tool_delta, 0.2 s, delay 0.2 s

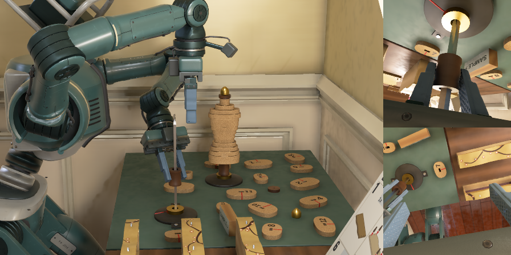R -4 327 1296, 0 100 0, 4 0 -100, 110. L -43 534 1456, 26 77 -58, 91 0 42, 31. Base. Camera 644, 0 27 96, 100 0 0

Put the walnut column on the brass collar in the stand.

L539501546500500500496 B500500500
